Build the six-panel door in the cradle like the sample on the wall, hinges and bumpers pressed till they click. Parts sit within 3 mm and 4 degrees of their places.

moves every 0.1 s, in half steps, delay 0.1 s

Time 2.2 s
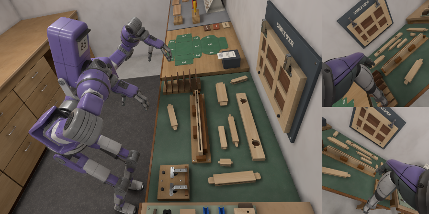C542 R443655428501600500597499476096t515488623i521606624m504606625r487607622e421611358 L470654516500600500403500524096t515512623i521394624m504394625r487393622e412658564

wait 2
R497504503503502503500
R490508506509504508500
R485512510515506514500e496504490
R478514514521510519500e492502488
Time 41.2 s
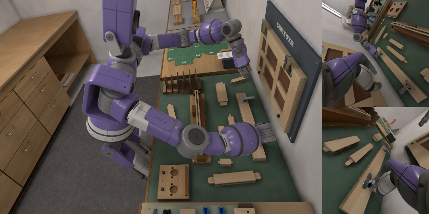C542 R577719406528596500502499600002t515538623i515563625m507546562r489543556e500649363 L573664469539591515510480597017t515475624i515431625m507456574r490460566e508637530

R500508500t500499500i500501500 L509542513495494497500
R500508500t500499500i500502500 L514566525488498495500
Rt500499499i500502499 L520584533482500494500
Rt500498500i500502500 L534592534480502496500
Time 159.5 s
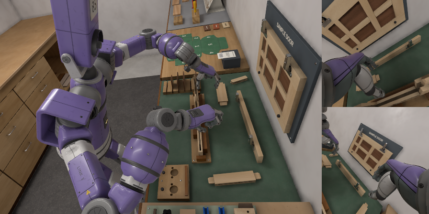C542 R518647377532593518586463535038t515520624i524573626m506573625r490540566e442634299 L530674466491600501400491497076t515498625i524407625m506407625r490460565e461626525

L578548572
L567562577505498496500
L555572582508502493500
L543580584511508491500
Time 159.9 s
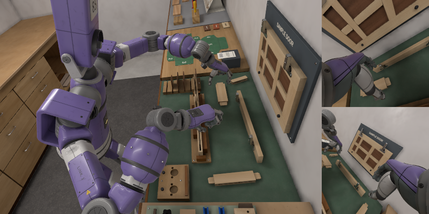C542 R517647378533593518586463535038t515520624i524573626m506573625r490540566e442634299 L547684482491600503401491493079t515500625i524406625m506406625r490460566e464629521

L531584585515514490500
L521586582518516490500e489520502
L512586575518518490500e490520501
L504580560516516491500
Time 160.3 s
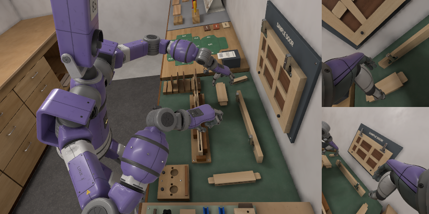C542 R517647378533593519586463535038t515520624i524573626m506573625r490540566e442634299 L554701500498599514400497502079t515500625i524406625m506406625r490460566e463634521

L498566534510510494500
L498548513
L500524503502502499500
L500508500
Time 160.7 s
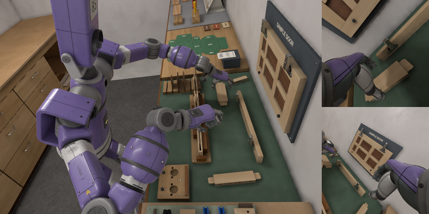C542 R517647378532593519586463535038t515520624i524573626m506573625r490540566e442634299 L554714506502598520400500509079t515500625i524406625m506406625r490460566e462639520

hold
hold
hold
L500510500t500496500i500505500m500505500
L498522501
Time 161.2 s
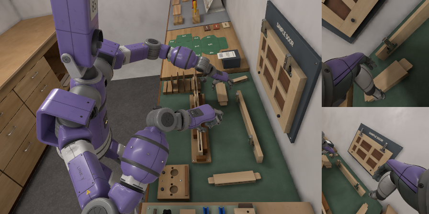C542 R517647378533593519586463535038t515520624i524573626m506573625r490540566e442634299 L554715507502598520400500509077t515499625i524408625m506407625r490460566e462639519

L500534503t500496500i500505500m500505500
L500540503t500496500i500505500m500505500
L500536503t500496500i500505500m500505500
L500524503t500496500i500505500m500505500
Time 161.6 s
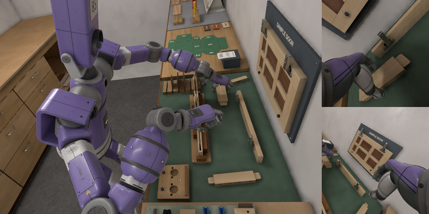C542 R517647378532593519586463535038t515520624i524573626m506573625r490540566e442634299 L554722507502598520400500509066t515495625i524414625m506413625r490460566e463642517

L500512503t500496500i500505500m500505500
L500504500t500496500i500505500m500505500
Lt500496500i500505500m500505500
Lt500496500i500505500m500505500
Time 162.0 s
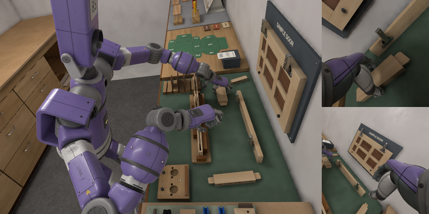C542 R517647378532593519586463535038t515520624i524573626m506573625r490540566e442634299 L554724507502598520400500509056t515490625i524420625m506419625r490460566e463644516

Lt500496500i500505500m500502500
Lt500495500i500502500m500502499
Lt501483498i499506499m500507498r500500498
Lt502472495i499512498m500512497r500500497
Lt502471494i499513497m500514496
Lt502470494i499516497m499516496r500500497
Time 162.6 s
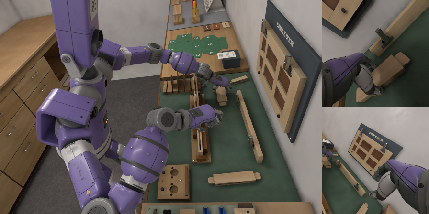C542 R517647378532593519586463535038t515520624i524573626m506573625r490540566e442634299 L554724507502598520400500509051t515487624i524422625m506421625r490460564e463644516

L500496500r500500497
L500482500
L502464499r500500497
L502442496499500498500
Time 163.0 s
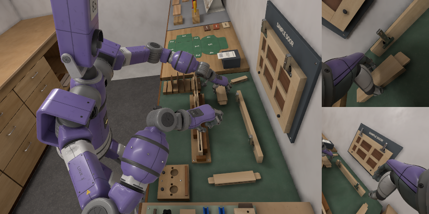C542 R518647378532593519586463535038t515520624i524573626m506573625r490540566e442634299 L554720507502598520400500509050t515487625i524423625m506422625r490460560e463642518

L502426490495498497500e490464525
L506414471482492492500t502469493m500515496r500499498e488464526
L509406452471488485500e484472524
L509402440466484482500e481478521
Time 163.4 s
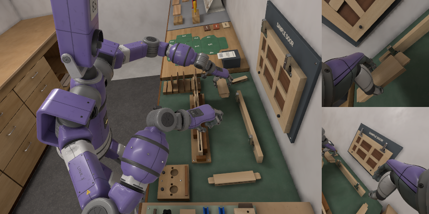C542 R518647378532593519586463535038t515520624i524573626m506573625r490540566e442634299 L555705503506599512400506505050t515487625i524423625m506422625r490459558e461636522

L508402433463482479500r500499499
L503408426463480479500
L497414423465480478500
L492418420466478476500r500499499
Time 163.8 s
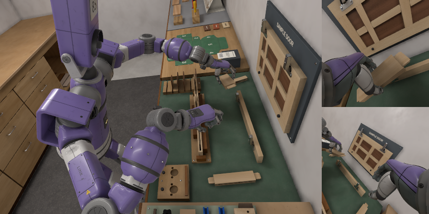C542 R517647378532593519586463535038t515520624i524573626m506573625r490540566e442634299 L557684487522597488403521487050t515487624i524423625m506422625r490458556e457633526

L485422415466476476500
L480426409467474473500
L474436409469474474500e514526480
L467444404471472472500e525536468
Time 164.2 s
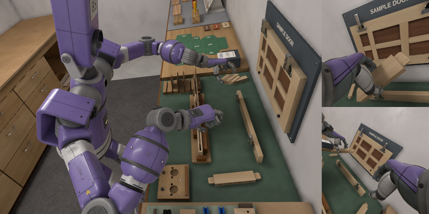C542 R517647378532593519586463535038t515520624i524573626m506573625r490540566e442634299 L554667467544585471413533464050t515487624i524423625m506422625r490457556e456636525

L461450399471472470500e533552450
L454460397471470470500e539566432
L445468394473470468500e544574410
R499500498 L441484395474470470500e541580391
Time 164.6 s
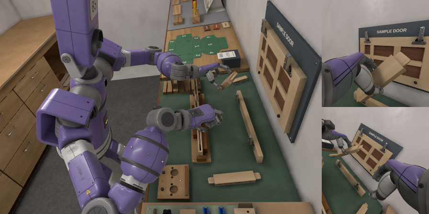C542 R517647378532593518586463535038t515520624i524573626m506573625r490540566e442634299 L545656445569565467432540438050t515487624i524423625m506422625r490457556e463647515

L437496396474468470500e532580375
L430508397474468470500e505592359
L424520399474470470500e465608346
L418540405472470474500e424612341
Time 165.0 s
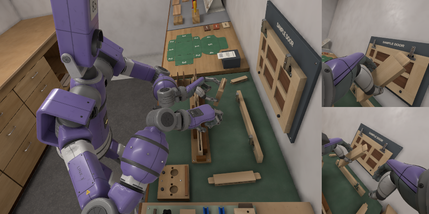C542 R517647377532593518586463535038t515520624i524573626m506573625r490540566e442634299 L532654424588541475459538417050t515487624i524423625m506422625r490457556e468665489

L420550416469468476500e400592354
L422562428466468482500e404560374
L425574441462470490500e434528402
L440578462465474496500e455512433
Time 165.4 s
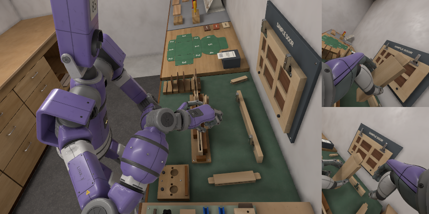C542 R517647377532593518586463535038t515520624i524573626m506573625r490540566e442634299 L514666407597523490485519403050t514487624i524423625m506422625r490457556e450684458

L458574478470480499500e454512453
L477562488480488501500e462510475
L492544497e485504495
L500524500e500500503
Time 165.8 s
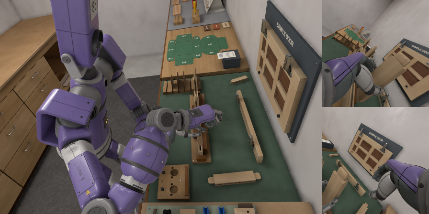C542 R517647377533593519586463535038t515520624i524573626m506573625r490540566e442634299 L506681403598520499498501400050t514487624i524423625m506422625r490457556e440687447

Lt504469493
hold
hold
hold
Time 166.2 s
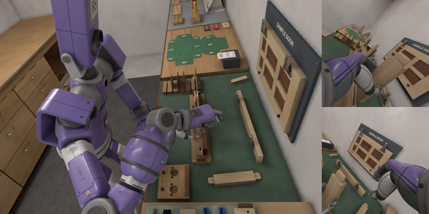C542 R517647377532593519586463535038t515520624i524573626m506573625r490540566e442634299 L507682403598521498498501400050t515487624i524423625m506422625r490457556e440687447

L500500500498504501500
L498500501497510503500e504502520
L496504501497510503500
L498508501e510500515
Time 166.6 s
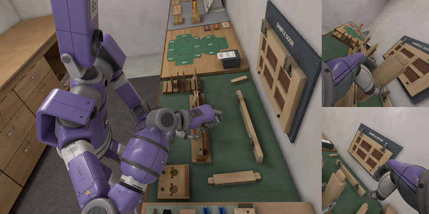C542 R517647377532593519586463535038t515520624i524573626m506573625r490540566e441634299 L506682403597522493493499400050t515487624i524423625m506422625r490457556e440687450

L500512500500502500500e511498509
L500512500
L500510500
L500510500
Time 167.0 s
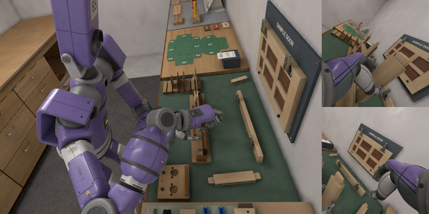C542 R517647377532593519586463535038t515520624i524573626m506573625r490540566e442634299 L506685403597522492492500400050t515487624i524423625m506422625r490457556e442687451

L500510500
L500512500
L500512500
L500510500
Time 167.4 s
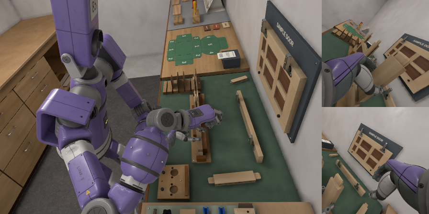C542 R517647377532593519586463535038t515520624i524573626m506573625r490540566e442634299 L506687403597522492492500400050t515487624i524423625m506422625r490457556e440687451

L499510498
L499512498
L500512500
L500510500
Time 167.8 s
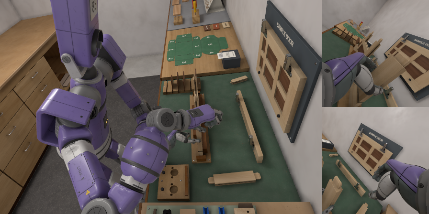C542 R517647377532593519586463535038t515520624i524573626m506573625r490540566e442634299 L506690403597522492492500400050t515487624i524423625m506422625r490457556e440688451

L500510500
L500510500
L500508500
hold
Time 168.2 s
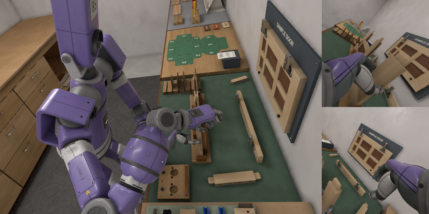C542 R517647377533593519586463535038t515520624i524573626m506573625r490540566e442634299 L506692403597521492492500400050t516487624i524423625m507422625r490457556e439688451

L500500500
hold
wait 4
Lt501478497i498511499m500511498
Lt500494500i500503500m500503500e511496504
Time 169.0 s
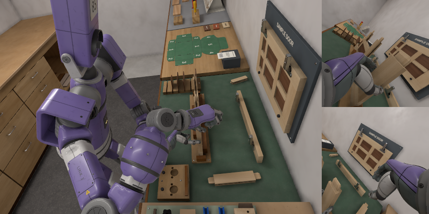C542 R517647377532593519586463535038t515520624i524573626m506573625r490540566e442634299 L506692403597522492492500400050t516487624i524423625m507422625r490457556e439688451

Lt500501500i500499500m500499500
Lt500501500i500499500
Lt500501500i500498500m500498500
L497500500t500502500i500498500m500498500
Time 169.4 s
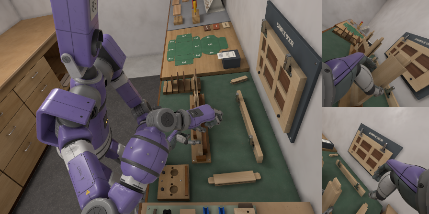C542 R517647377532593519586463535038t515520624i524573626m506573625r490540566e441634299 L506692403597522492492500400055t515490625i524421625m507420625r490457556e440687451

L490498501t500505500i500494500m500494500r500501502
L480494501t500508500i500489500m500490500r500501505e480508501
L469492503t500506500r500501505e466512500
L463490503t500503500r500501505e467510502
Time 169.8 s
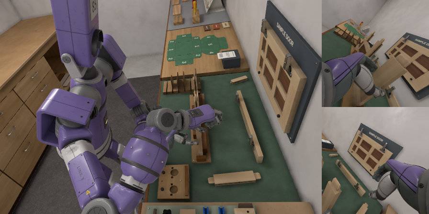C542 R517647377532593519586463535038t515520624i524573626m506573625r490540566e442634299 L503691403597522492492499400068t515496625i524413626m507413625r490458559e438688451

L467492502r500501505e473506502
L477496501t500499500i499500500r500501505e477506501
L487498500m499500500
hold
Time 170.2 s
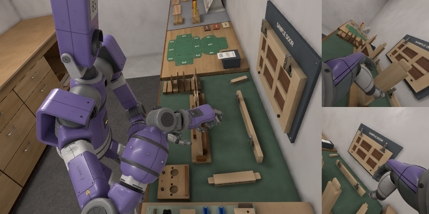C542 R517647377532593519586463535038t515520624i524573626m506573625r490540566e441634299 L497690403597522492492499400072t515497625i524410625m507410625r490459565e432690452

hold
hold
L502506511505500506500t500498500i500502500m500503500e487504506
L502514524510500512500t500493500i500508500m500508500e471506512
L504522541517498523500t500489500i500512500m500512500e458508518
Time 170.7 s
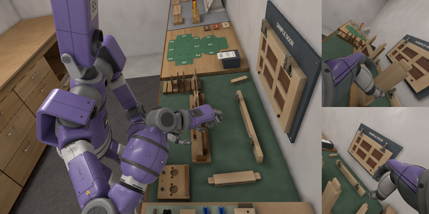C542 R517647377532593519586463535038t515520624i524573626m506573625r490540566e442634299 L497690404597524492492501400071t515496625i523410625m506410625r490459566e431690452

L507530554523498533500t500490500i500512500m500512500e450510519
L508536567526498539500t500490500i500512500m500512500e442510518
L506540574528498542500t500491500i500510500m500510500e452506521
L503542580529498543500t499491500i500505500m500505500
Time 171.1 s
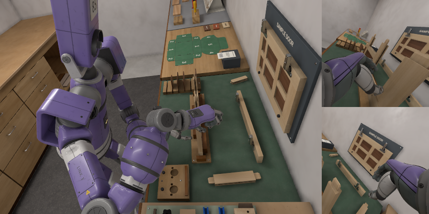C542 R517647377532593519586463535038t515520624i524573626m506573625r490540566e442634299 L498697416589546499491514401045t516485625i523425626m506425626r490459566e420692456

L501542581528496545500t500499499m500502499
L498540586525496544500t500490498i500507499m500507498r500500498
L492538592524496546500t500497500i500502500m500502500r500501500e500498545
L487534598521494548500t500490498i500504499m500503499r500500499e501496550
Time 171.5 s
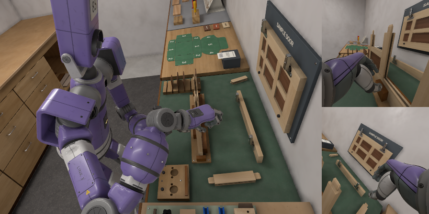C542 R517647377532593519586463535038t515520624i524573626m506573625r490540566e442634299 L497707435569571513485531406031t515477624i523431625m506432625r490459566e416693464

L484530604518494548500t500502501i500498500m500497501r500500501e498496552
L481524604515494545500t500502501e480496538
L478516606512496545500e464496523
L476506610507496542500t500501500e458496518
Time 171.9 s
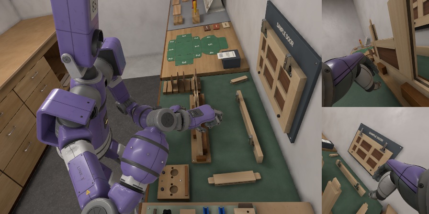C542 R517647377532593519586463535038t515520624i524573626m506573625r490540566e441634299 L493715457540588526477537410026t515473624i523433625m506432625r490460566e414692474

L476496613503498540500e461496516
L482484614499502535500e469494516
L486474612496504532500e479494518
L492462613494508526500e489494518
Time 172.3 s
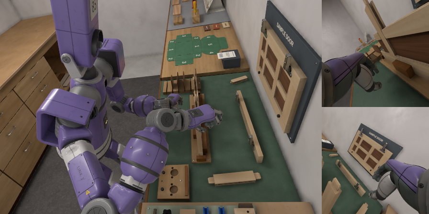C542 R517647377533593519586463535038t515520624i524573626m506573625r490540566e441634299 L487714485509596527466528410028t515474624i523432625m506431625r490460566e405690479

L499454609491514521500e501496523
L508446604490520516500
L517442602489526512500
L528438600489534509500
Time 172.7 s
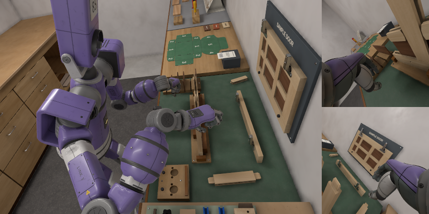C542 R517647377532593519586463535038t515520624i524573626m506573625r490540566e442634299 L486705505497598520454517413028t515474624i523432625m506431625r490460566e406689484

L534440595490540506500e522462587
L536446585493544504500e510452592
L537450576493550501500e505448583
L531464560493552501500
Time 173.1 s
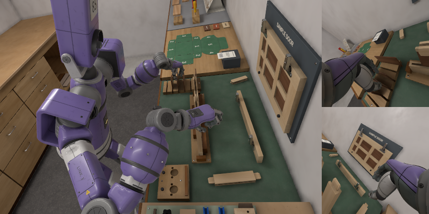C542 R517647377533593519586463535038t515520624i524573626m506573625r490540566e442634299 L493692526497599514430508429028t515474624i523432625m506431625r490460566e411681503

L522478547496552501500
L511490538496554501500
L498500528493552501500
L483512520491552502500
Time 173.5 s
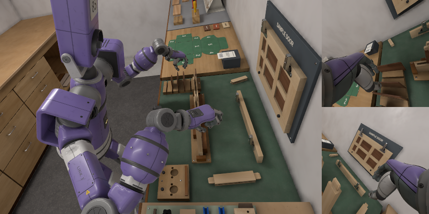C542 R517647377532593519586463535038t515520624i524573626m506573625r490540566e441634299 L498686538500600510406504466028t515474624i523432625m506431625r490460566e408671516

L471524512491550502500
L463538506489544502500
L463546503489536502500
L476546500494522502500
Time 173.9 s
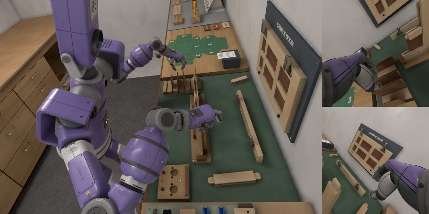C542 R517647377532593519586463535038t515520624i524573626m506573625r490540566e441634299 L493691540501600503400501497028t515474624i523432625m506431625r490460566e403669518

L492538499498510501500
L497522500
hold
hold
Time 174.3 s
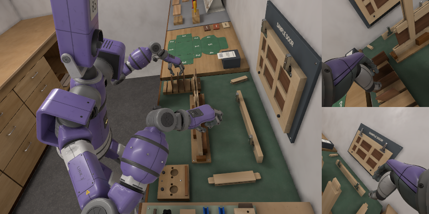C542 R517647377532593519586463535038t515520624i524573626m506573625r490540566e441634299 L489699540500600500400500508028t515474624i523432625m506431625r490460566e400670516

hold
hold
L502516499t500495500i500504500m500505500
L502532499498498501500
L500536497i500504500m500505500
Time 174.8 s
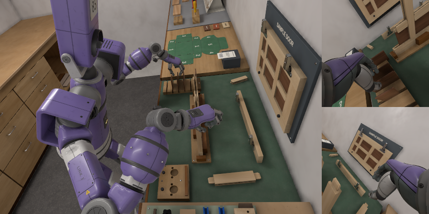C542 R517647377532593519586463535038t515520624i524573626m506573625r490540566e442634299 L489700540500600500400500508026t515474624i524433625m506432625r490460566e400670516

L500532500t500496500i500504500m500505500
L500518500i500504500m500505500
Lt500496500i500504500m500505500
Lt500496500i500504500m500505500
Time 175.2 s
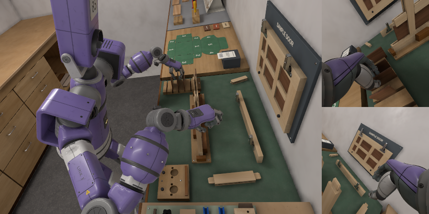C542 R517647377532593519586463535038t515520624i524573626m506573625r490540566e442634299 L489706539500600499400500507014t515468624i524438625m506439625r490460566e400672514

Lt500496500i500504500m500505500
Lt500496500i500504500m500505500
Lt500496500i500505500m500505500
Lt500501500i500505500m500500499
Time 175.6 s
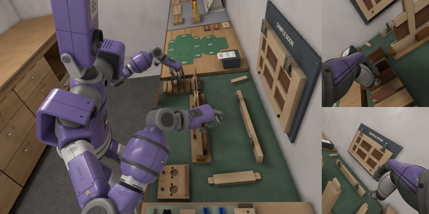C542 R517647377532593519586463535038t515520624i524573626m506573625r490540566e442634299 L489706539500600499400500507005t515464624i524443625m506445626r490460566e400672514

Li500505500m500500499
Lt500494498i500501499m500504498
Lt501485496i499503498m500507498r500500498
L500498500t502480493i498505497m500509496r500500497
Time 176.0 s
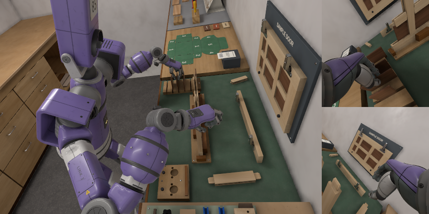C542 R517647377532593519586463535038t515520624i524573626m506573625r490540566e442634299 L489706539500600499400500507004t515465625i524447626m506446625r490460566e400672514

L500484500t502481493i498507497m499509496
L500464500m499510495r500500497
L500442500t501483494r500500497e507488515
L502422499501500502500
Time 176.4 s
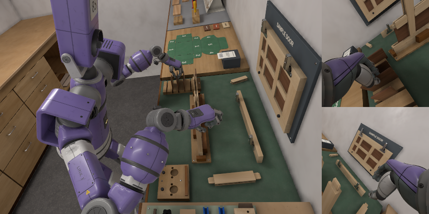C542 R517647377532593519586463535038t515520624i524573626m506573625r490540566e442634299 L489703539500600499400500507001t516462624i524446625m506446625r490460563e400671515

L510408484500500506500r500500497
L520402465496498511500
L531418439493496519500
L542436417490496525500r500499498
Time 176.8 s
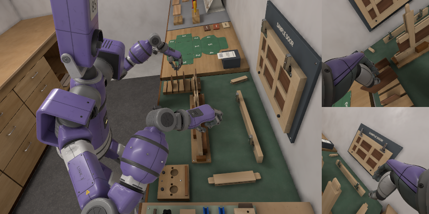C542 R517647377533593518586463535038t515520624i524573626m506573625r490540566e442634299 L491684536496600499400496506001t516462624i524446625m507447625r490460559e405665522

L542442405491496523500
L535446403494494521500
L527444397496494517500r500499499
L522448399498494510500
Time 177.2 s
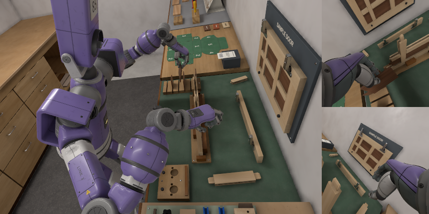C542 R517647377532593518586463535038t515520624i524573626m506573625r490540566e442634299 L499670516478597493402479503001t516462624i524446625m507447625r490459557e421652531

L516448399498494504500
L513452405500494500500
L507454401502494499500
L505452393503494497500e587482475
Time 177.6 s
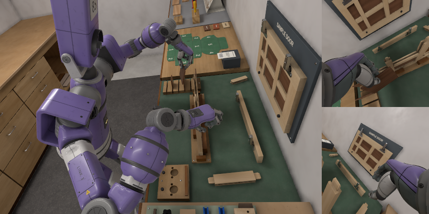C542 R517647377532593518586463535038t515520624i524573626m506573625r490540566e442634299 L503658492474596493404474498001t516462624i524446625m507447625r490458556e439638533

L502450390505494493500e590476470
L498450391506494489500e592468460
L496454388507496486500e596460452
L494458386505498485500e594448443
